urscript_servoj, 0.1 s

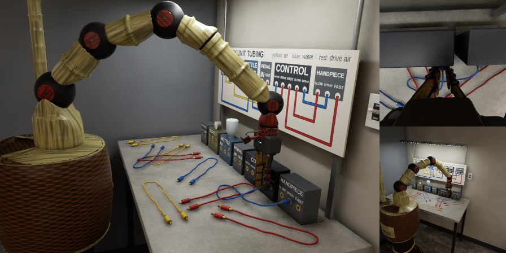R joints 23 44 19 69 0 48 -23, 685 -276 67, 0 0 -100, 0 -100 0, 13. Torso joints 258. Base. Camera 129 -1084 516, 32 91 -26, 94 -33 2
servoj([0.3983, 0.7605, 0.3383, 1.2097, -0.0047, 0.8316, -0.3930])
rq_move(229)
set_torso([0.258])
set_base([0.000, 0.000, 0.0000])

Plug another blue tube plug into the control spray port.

servoj([0.3909, 0.7903, 0.3221, 1.1717, -0.0021, 0.8475, -0.3873])
rq_move(255)
set_base([0.000, 0.000, 0.0002])
